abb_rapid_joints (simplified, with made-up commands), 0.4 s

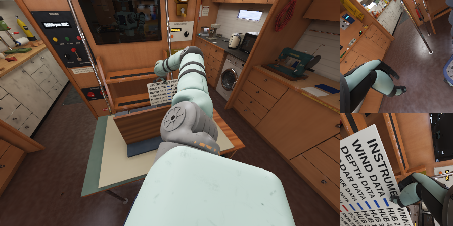R joints 51 99 -92 64 83 -45 56, 292 -812 1120, -32 -27 -91, 64 -77 0, 1, tips 11 32 104, 18 45 106, 3 46 105. L joints -27 32 -26 73 5 1 20, 130 338 700, 0 0 -100, -99 17 0, 13, tips 13 -21 105, 13 -57 105, 5 -37 62. Torso joints 441. Base. Head -72 45. Camera 16 -78 1577, 22 -67 -71, -95 -32 0
T_ROB_R: MoveAbsJ [51.2,99.2,-92.0,63.6,83.2,-45.2,55.7], v10, fine, tool0;
T_ROB_R: g_MoveTo 0.5;
T_ROB_R: Set_thumb [10.7,32.3,103.6];
T_ROB_R: Set_index [17.9,44.7,105.8];
T_ROB_R: Set_middle [2.8,46.2,105.4];
T_ROB_L: MoveAbsJ [-27.3,31.5,-26.0,72.7,4.8,1.2,19.8], v10, fine, tool0;
T_ROB_L: g_MoveTo 12.8;
T_ROB_L: Set_thumb [13.0,-21.5,104.9];
T_ROB_L: Set_index [12.7,-57.1,105.4];
T_ROB_L: Set_middle [4.8,-36.7,62.3];
Set_torso [441.3];
Set_base [0.0,0.0,0.0];
Set_head [-71.5,45.0];

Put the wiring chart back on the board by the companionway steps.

T_ROB_R: MoveAbsJ [51.1,99.2,-92.1,63.7,83.1,-44.9,55.8], v10, fine, tool0;
T_ROB_R: g_MoveTo 14.8;
T_ROB_R: Set_thumb [11.4,23.2,103.7];
T_ROB_R: Set_index [17.3,56.3,105.2];
T_ROB_R: Set_middle [1.2,55.3,105.2];
T_ROB_L: Set_thumb [12.6,-21.3,104.9];
T_ROB_L: Set_index [12.6,-56.8,105.4];
T_ROB_L: Set_middle [4.7,-36.8,62.5];
Set_base [-0.1,-0.2,0.0];
